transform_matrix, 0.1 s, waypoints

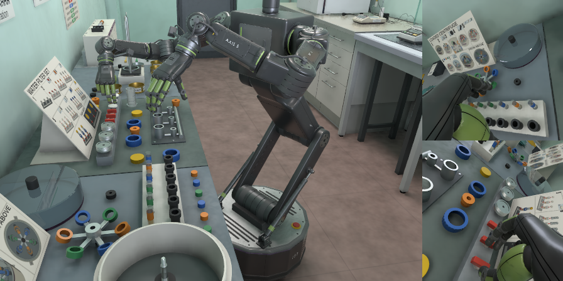R 515 -397 882, -1 1 -100, 52 86 0, 32, tips 15 23 124, 24 69 126, 6 70 125, -10 40 66, -21 39 60. L 579 120 1045, 0 0 -100, -100 0 0, 96, tips 15 12 123, 21 -106 124, 4 -106 125, -13 -107 122, -28 -104 102. Base. Camera 1082 903 1409, -57 -67 -47, -76 65 1
right matrix: -0.856 0.517 -0.008 0.515 0.517 0.856 0.006 -0.397 0.010 0.001 -1.000 0.882; gripper: 0.032; thumb: 0.015 0.023 0.124; index: 0.024 0.069 0.126; middle: 0.006 0.070 0.125; ring: -0.010 0.040 0.066; little: -0.021 0.039 0.060
left matrix: 0.000 -1.000 -0.003 0.579 -1.000 0.000 0.002 0.120 -0.002 0.003 -1.000 1.045; gripper: 0.096; thumb: 0.015 0.012 0.123; index: 0.021 -0.106 0.124; middle: 0.004 -0.106 0.125; ring: -0.013 -0.107 0.122; little: -0.028 -0.104 0.102
base: 0.000 0.000 0.000

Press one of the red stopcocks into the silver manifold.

right matrix: -0.859 0.512 -0.004 0.517 0.512 0.859 -0.001 -0.399 0.003 -0.003 -1.000 0.876; gripper: 0.027; thumb: 0.015 0.029 0.123; index: 0.024 0.067 0.125; middle: 0.006 0.067 0.124; ring: -0.010 0.040 0.065; little: -0.021 0.039 0.061
left matrix: 0.000 -1.000 -0.001 0.578 -1.000 0.000 0.001 0.119 -0.001 0.001 -1.000 1.045
